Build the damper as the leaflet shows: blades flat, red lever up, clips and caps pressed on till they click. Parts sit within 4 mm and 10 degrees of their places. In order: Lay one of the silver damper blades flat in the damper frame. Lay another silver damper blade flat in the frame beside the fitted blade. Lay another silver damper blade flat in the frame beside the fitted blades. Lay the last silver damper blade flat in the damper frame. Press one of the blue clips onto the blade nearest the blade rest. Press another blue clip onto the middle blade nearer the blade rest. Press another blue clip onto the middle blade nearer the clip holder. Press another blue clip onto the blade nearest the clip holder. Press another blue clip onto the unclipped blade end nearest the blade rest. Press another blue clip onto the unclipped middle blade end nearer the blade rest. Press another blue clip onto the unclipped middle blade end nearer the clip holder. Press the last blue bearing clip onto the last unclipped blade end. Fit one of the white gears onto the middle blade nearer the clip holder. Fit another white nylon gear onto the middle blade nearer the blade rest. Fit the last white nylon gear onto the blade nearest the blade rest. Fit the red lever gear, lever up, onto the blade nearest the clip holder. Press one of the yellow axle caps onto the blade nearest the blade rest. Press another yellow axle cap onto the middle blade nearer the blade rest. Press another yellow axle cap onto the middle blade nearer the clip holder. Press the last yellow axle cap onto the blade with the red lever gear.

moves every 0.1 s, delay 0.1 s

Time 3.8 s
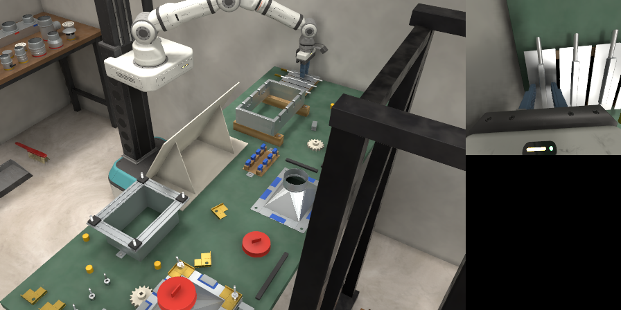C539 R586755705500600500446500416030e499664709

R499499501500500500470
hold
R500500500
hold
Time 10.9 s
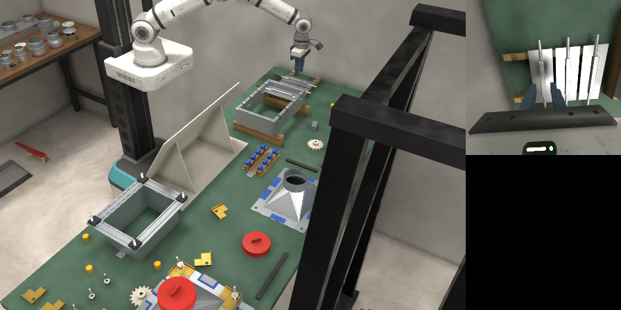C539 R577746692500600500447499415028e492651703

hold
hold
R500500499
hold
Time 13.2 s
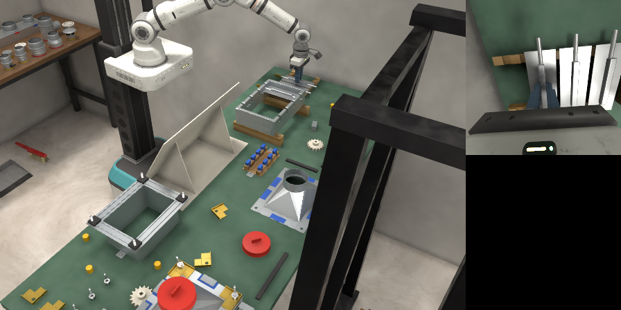C539 R577756692500600500446500416011e495656702

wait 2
R499491500
R499481499
R495472493
R490469484
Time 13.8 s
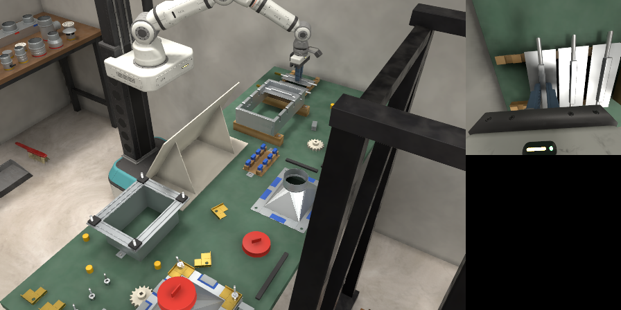C539 R577751691500600500446500416011e493651702

R484468472
R479469463
R475471458501500500500
R474473456
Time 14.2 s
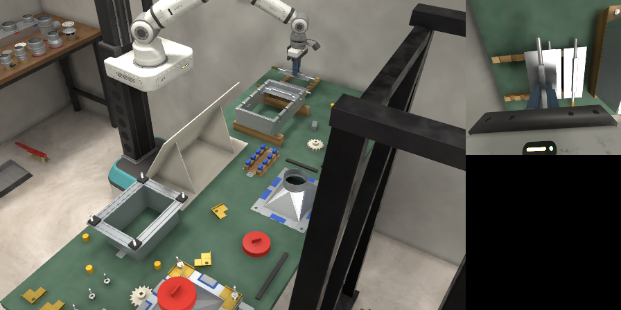C539 R571739681500600500446500416011e487644697

R474476455
R474478454
R474480454
R475481453
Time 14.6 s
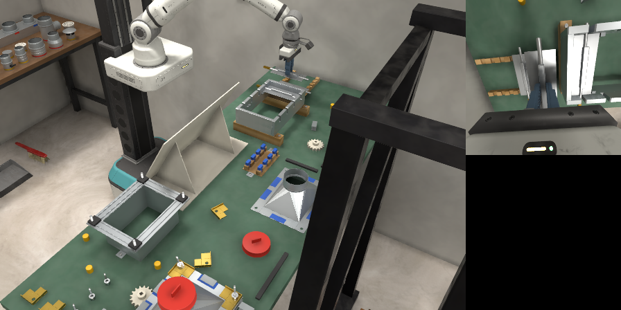C539 R559727659501600501446501416011e477634686

R475485452
R476491451
R478499453499500501500
R481506459
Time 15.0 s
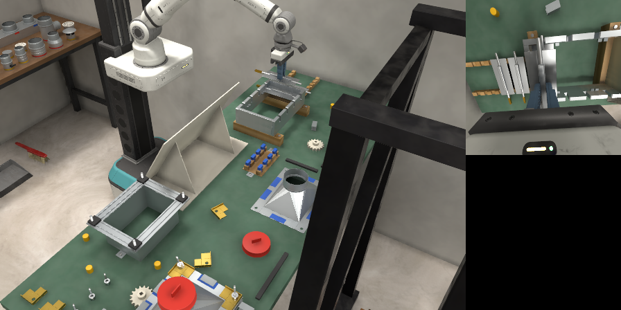C539 R549722638500600501446501416011e471633677

R488513474
R495516488
R499513497
R500508500
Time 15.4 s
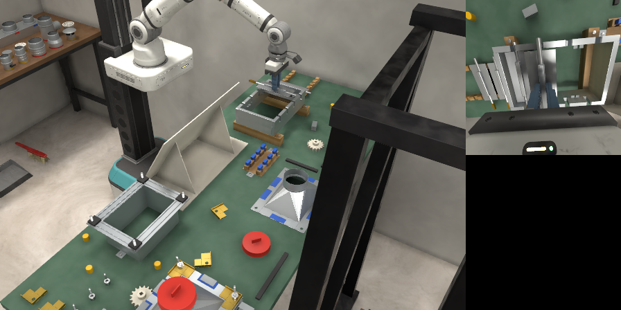C539 R545728628500600500446500416011e471636673

hold
hold
hold
hold
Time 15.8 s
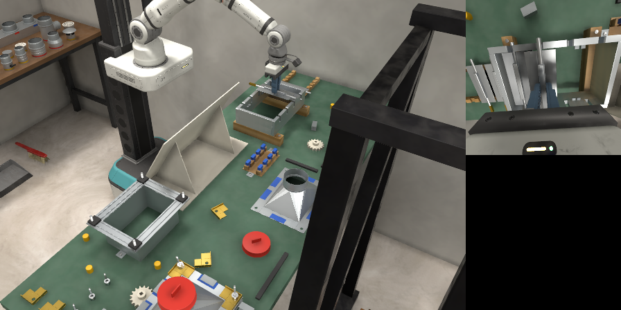C539 R545730628500600500446500416011e472636673

hold
R500503500
R501507500
R501509500
R500509500
R499511501
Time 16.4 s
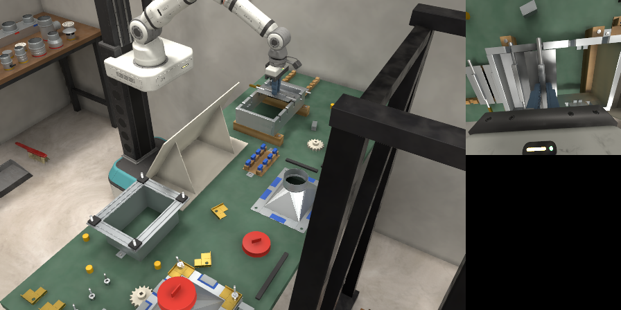C539 R545732628499600500446500416011e473637672

R499513501
R500514500
R500513500
R500507500
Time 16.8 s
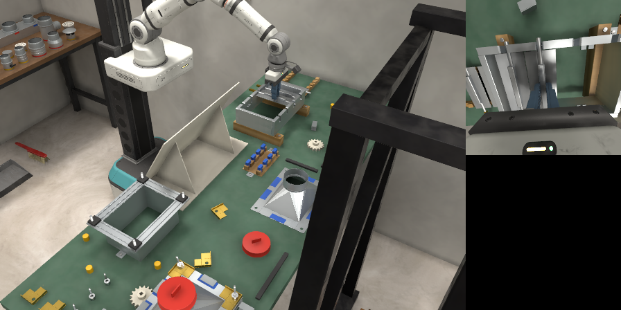C539 R545739628500600500446500416011e474640671

hold
hold
R500501500500500500517
hold
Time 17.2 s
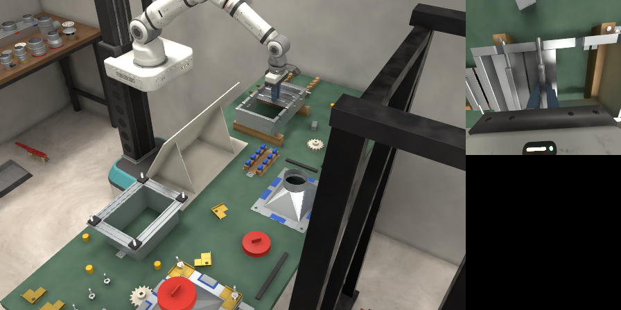C539 R545739628500600500446500416011e474640671

hold
hold
hold
hold
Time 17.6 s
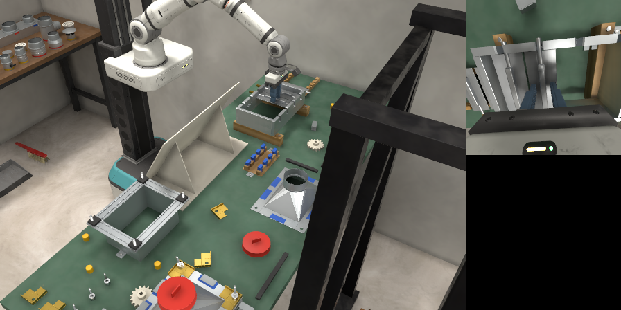C539 R545739628500600500446500416028e474640671

R500497500
R500489500
R501481504
R504478509
R510480520
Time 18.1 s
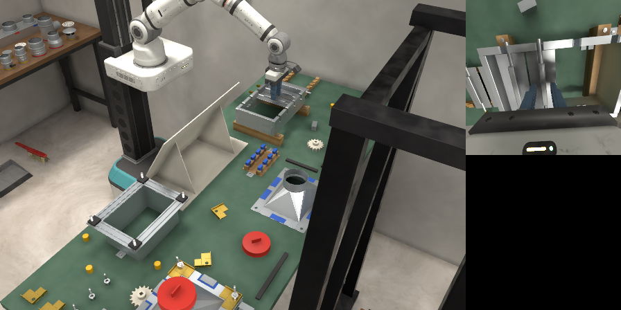C539 R546734629500600500446500416028e473637673

R518483532
R522487542
R524496547
R524505548
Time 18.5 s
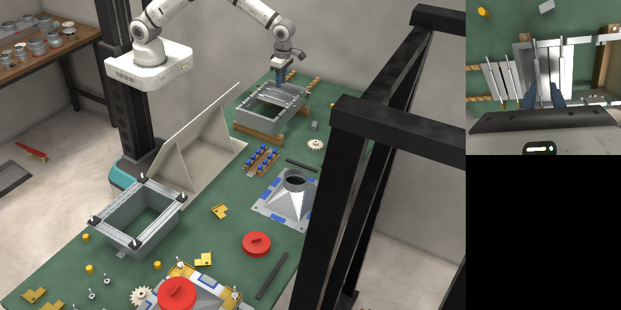C539 R552728641500600500446500416028e475635679

R523511548
R522516547
R521520546
R520523542500499499500
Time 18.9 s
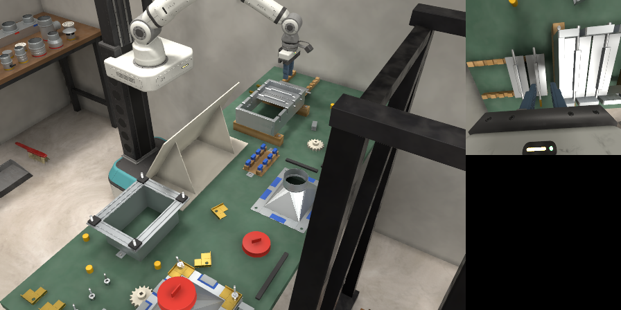C539 R563733664499600500446499416028e482639691

R516526536
R511525525
R506522513
R502516505
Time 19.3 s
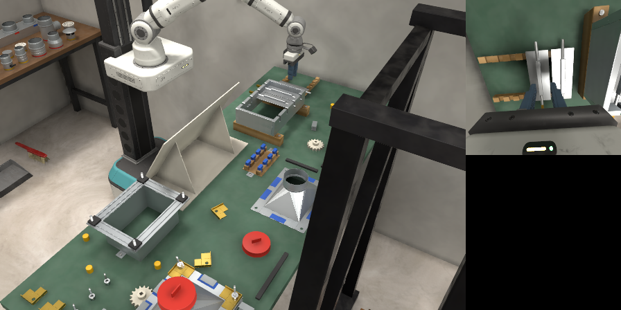C539 R569744678500600500447499415028e488645696

R500510501
R500505500
hold
hold
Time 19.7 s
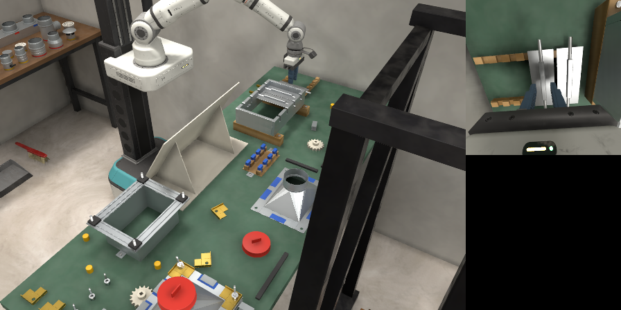C539 R569748679500600500447500415028e488646696

hold
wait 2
R499507500
R499515501
R499518501
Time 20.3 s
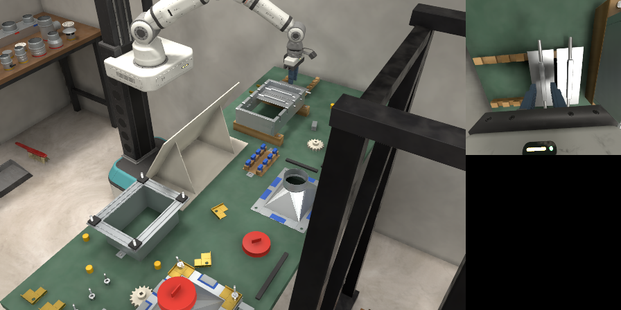C539 R569750678500600500447500415028e489647696

R500515501500501500500
R500509500
R500503500
hold
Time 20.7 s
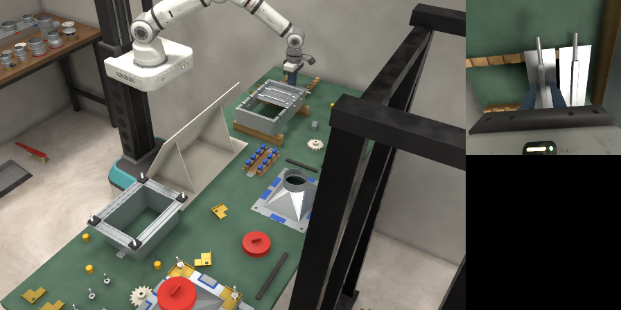C539 R569756679500600500446500416028e490650695

R500499500500500500472
hold
hold
hold
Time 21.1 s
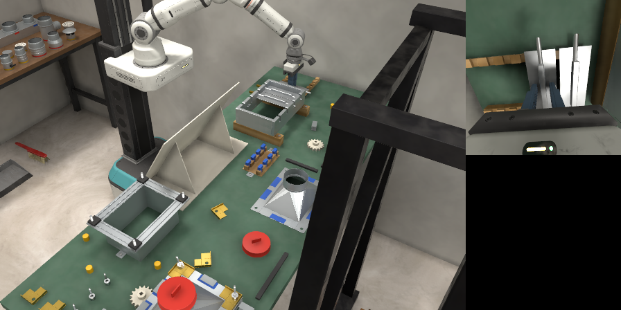C539 R569755679500600500446500416020e490650695

hold
hold
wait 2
R499492500
R499484499
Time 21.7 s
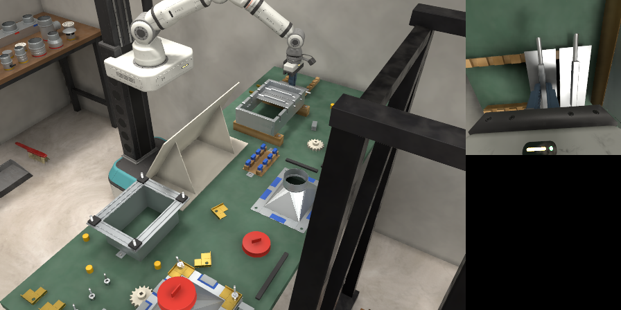C539 R569755679500600500446500416011e490650695

R497473495
R494466488
R489463477
R486464468
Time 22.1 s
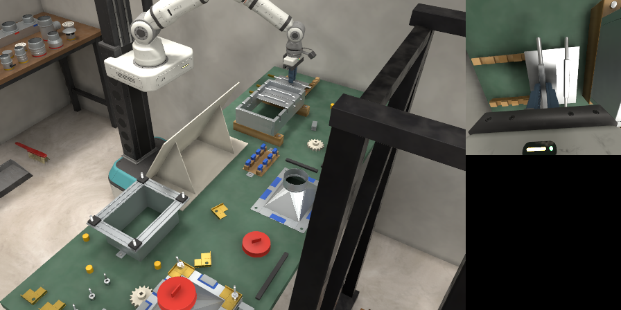C539 R568745676500600500446500416011e487644695

R484467463500499500500
R482469462
R481471461
R480473459
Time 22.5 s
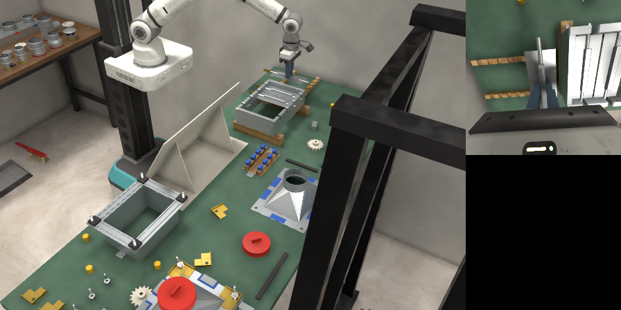C539 R561731661500600500447500415011e480637689

R479477458
R478480457
R476486456500500501500
R475492455
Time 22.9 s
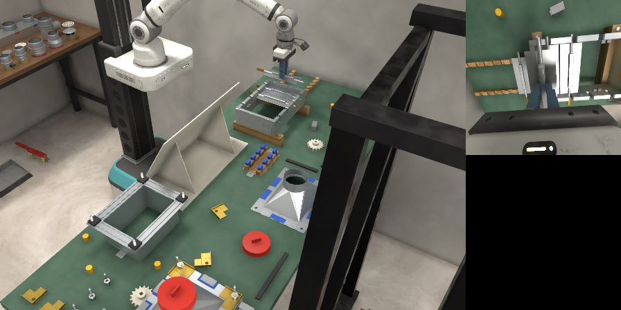C539 R551720640500600500447500415011e472633679

R474500456
R474506457500501500500
R477513463
R482517471
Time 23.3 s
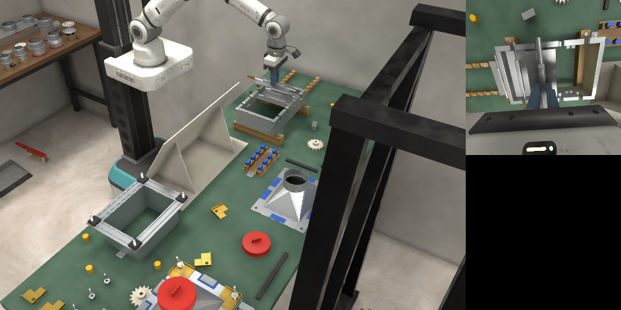C539 R542720624500600501447500415011e468633672

R489518484
R495515494
R499511499
R500507500
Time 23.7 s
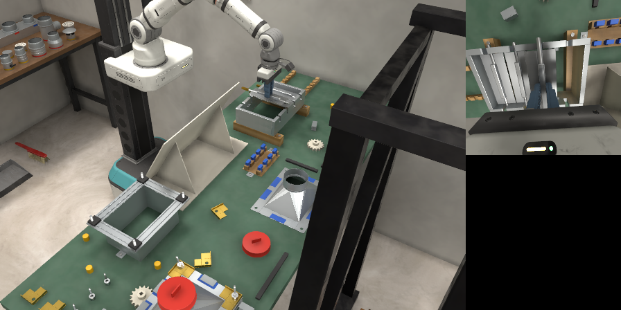C539 R537728615500600501446500416011e468636667

R500503500
hold
R500499501
hold
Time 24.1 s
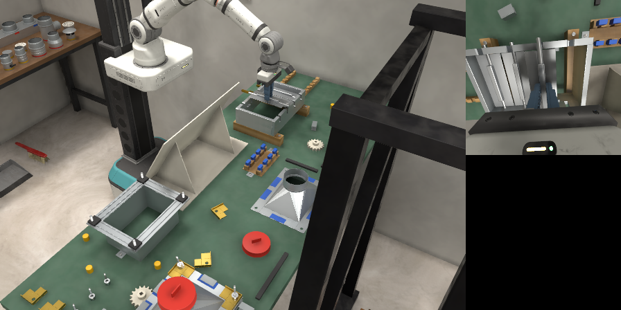C539 R537730615500600501446500416011e468637667

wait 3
R500503500
R500506500
R500509500
R500509500
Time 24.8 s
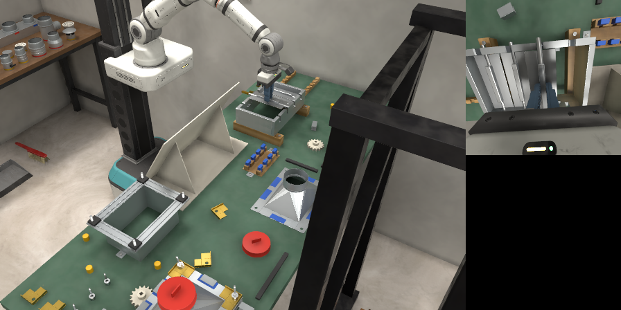C539 R537732615500600501446500416011e469638666

R500511500
R500513500
R499513500
R500512500
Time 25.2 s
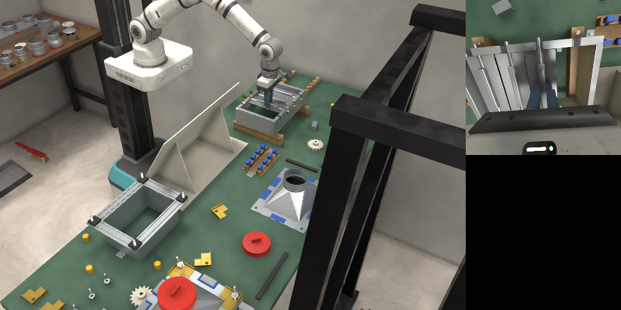C539 R537738615499600501446500416011e470640665

R500507500
hold
hold
R499502501500500501517
hold
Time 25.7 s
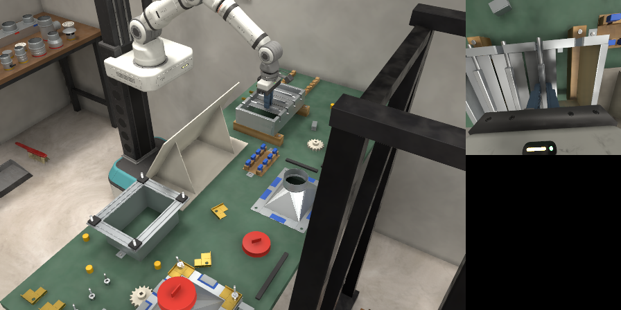C539 R537739615500600500446500416011e470640665

hold
R500501500
hold
hold
R500496500
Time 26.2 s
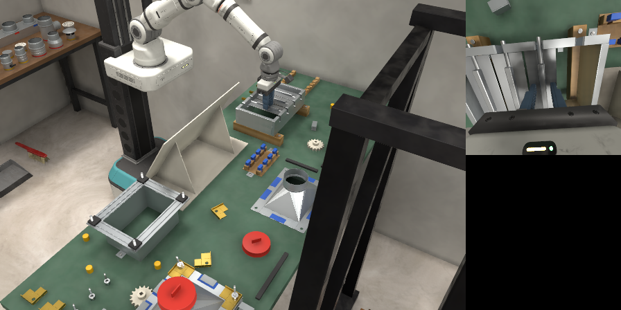C539 R537739615499600500446500416028e470641665

R500488500
R503479504500500499500
R507475512500500498500
R514476524501500497500
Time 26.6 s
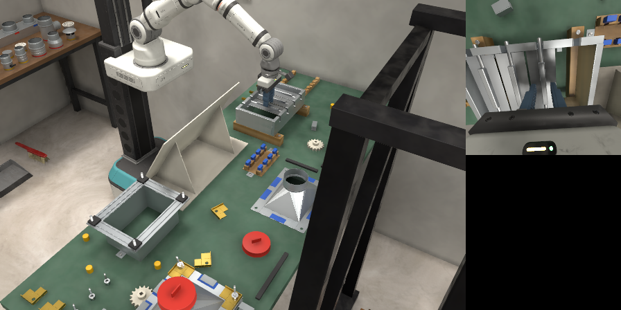C539 R538734616500600500446500416028e469637667

R522480537501500496500
R526485546501500496500
R527490551501500496500
R526496551
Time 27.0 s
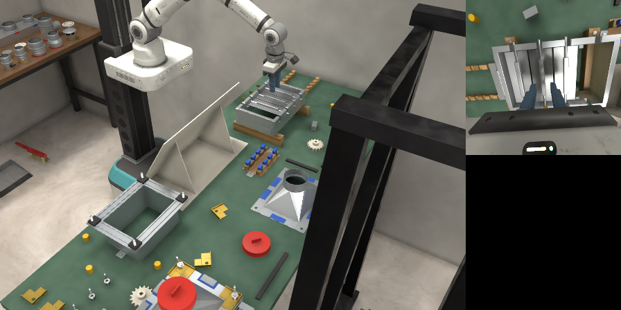C539 R547726633505600502446504416028e470632677

R524501551500499500500
R521510550499499503500
R519520548499500504500
R515530539499500504500
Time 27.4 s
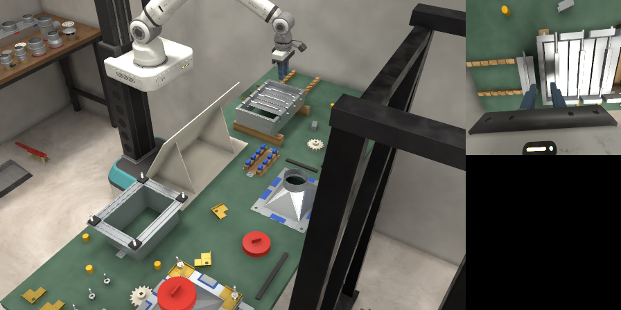C539 R556728655504600501447502415028e476633687

R510538526
R505538514500500501500
R502530505
R500519501
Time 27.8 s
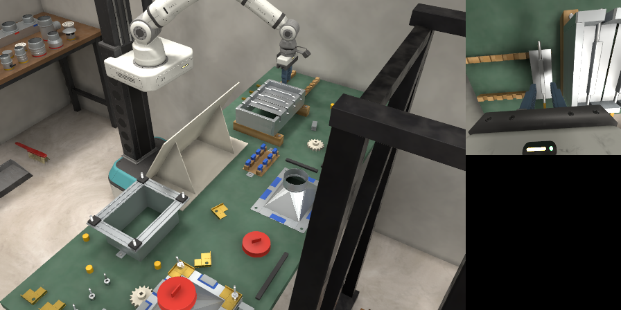C539 R560742665500600500447500415028e482639690

R500511500
R499506500
hold
R500500500
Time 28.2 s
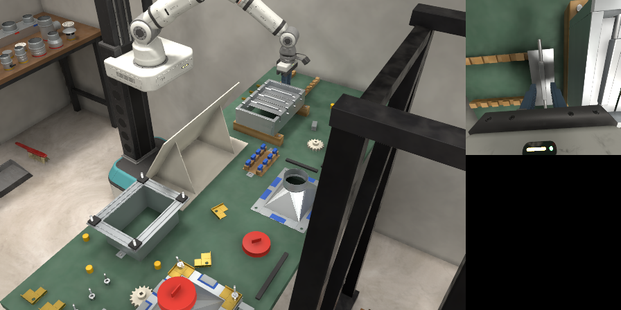C539 R560748665500600500447500415028e484642689

hold
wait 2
R500507500
R500515500
R500518501
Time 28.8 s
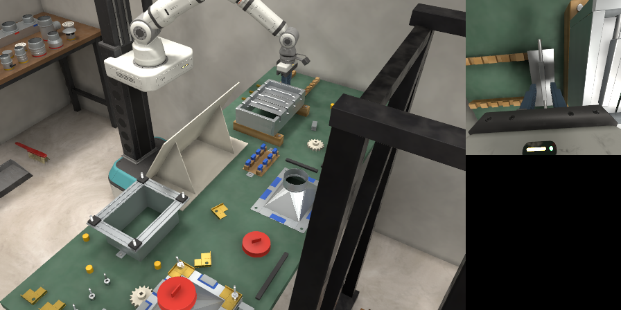C539 R560750665500600500447500415028e485643689

R500515501500501500500
R500509500
hold
R500500500
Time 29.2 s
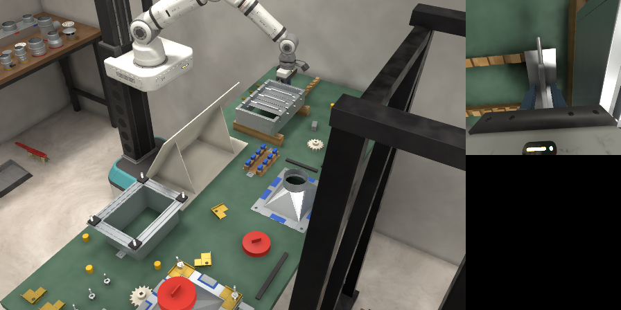C539 R560755665500600500446500416028e486645689

R500500500500500500472
hold
hold
hold
hold
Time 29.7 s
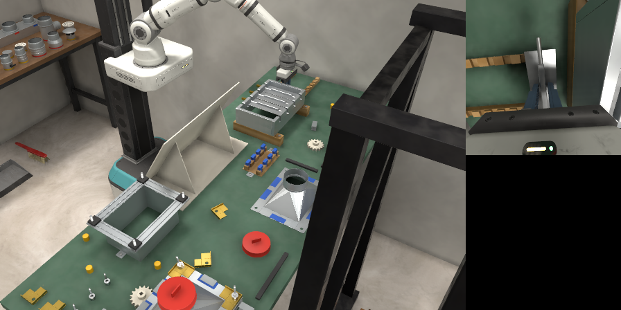C539 R560755665500600500446500416012e486645689

hold
hold
hold
R500492501
R500482500
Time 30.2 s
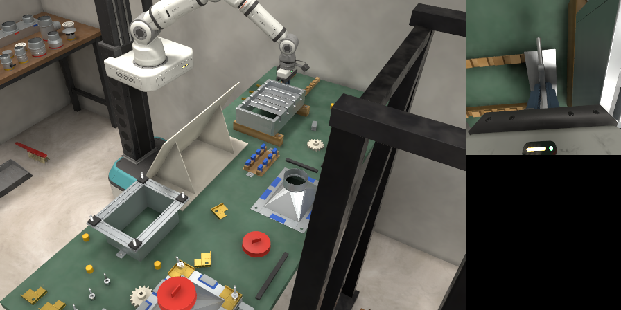C539 R560755665500600500446500416011e486645689

R499468500
R499457499
R498449497
R497447493
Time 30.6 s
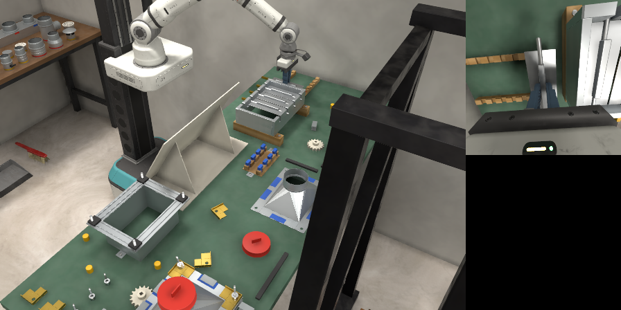C539 R560738665500600500446500416011e480637690

R494448487500499500500
R491453481
R487465474499499501500
R484479466
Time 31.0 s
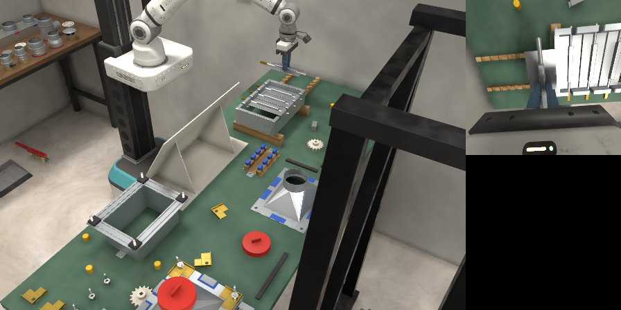C539 R557718657500600499447500415011e474630688

R480494458500499500500
R477502453500499500500
R476505452
R476505453
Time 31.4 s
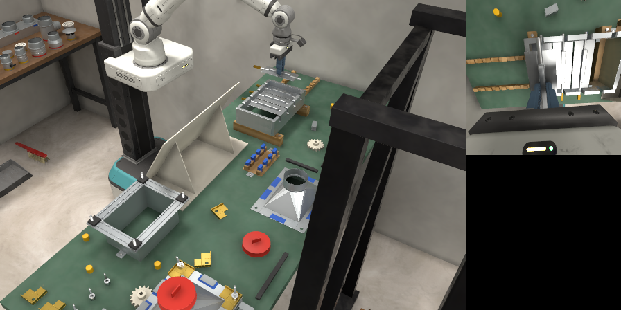C539 R548718638500600499448500414011e470630679

R474504453
R473503453
R473504454500501500500
R474506456500502501500
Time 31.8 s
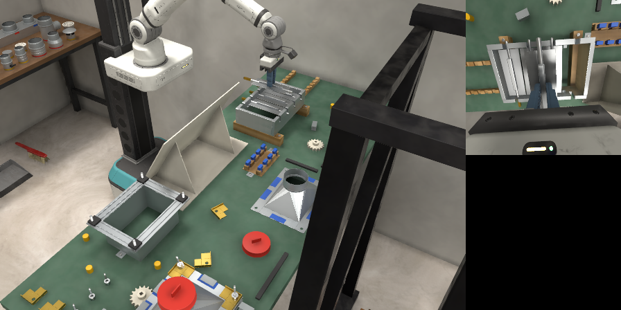C539 R538719620500600500448500414011e466631672

R477511460
R481515468500501500500
R488517481
R495516492
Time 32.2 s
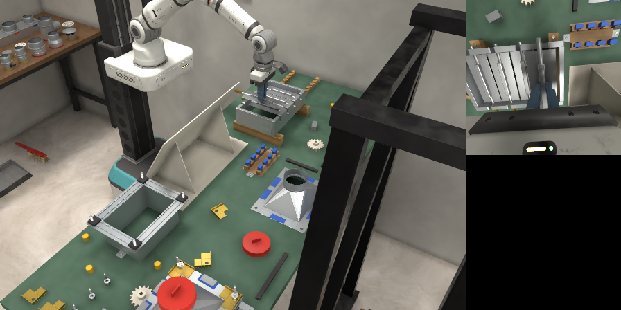C539 R529726603500600500446500416011e464637662

R499512498
R500507500
R500503500
hold
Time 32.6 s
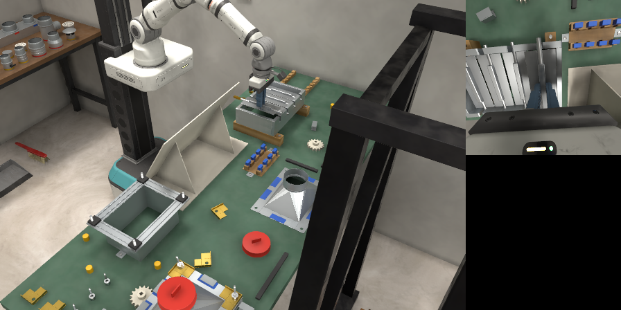C539 R529730602500600500446500416011e464638661

hold
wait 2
R500503500
R500506500
R500509500501500499500
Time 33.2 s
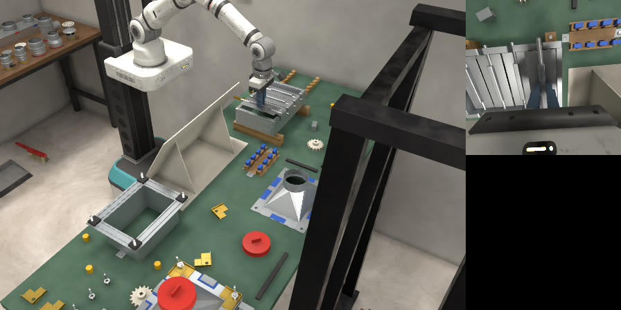C539 R529731602500600500446500416011e465639660

R500509501
R500511501500500500500
R500512500
R500513500
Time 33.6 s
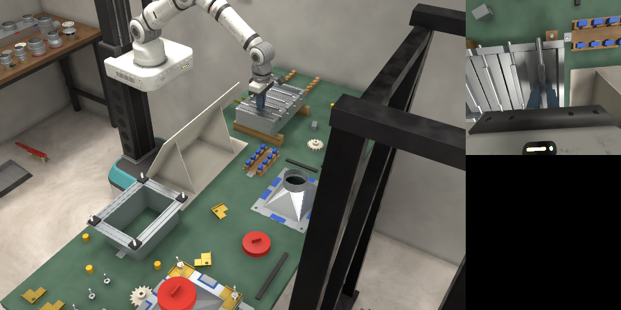C539 R529735603500600500446500416011e466640659

R500512500
R500508500
hold
hold
